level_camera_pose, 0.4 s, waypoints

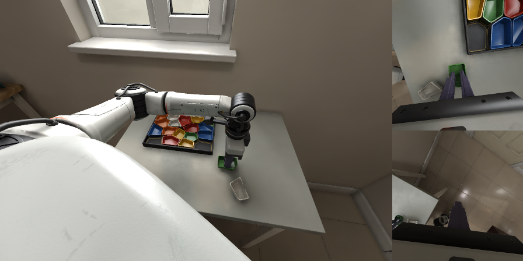R 485 254 -17, 0 100 0, 24 0 -97, 0. L 119 493 308, 0 100 0, 14 0 99, 16. Base. Head 40 46. Camera 516, 0 72 69, 100 0 0
R621563246500600500524500403000 L530623327500600500514500599016 B500500500 E500500

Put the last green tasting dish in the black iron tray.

L530617327500600500514500599018 E499500
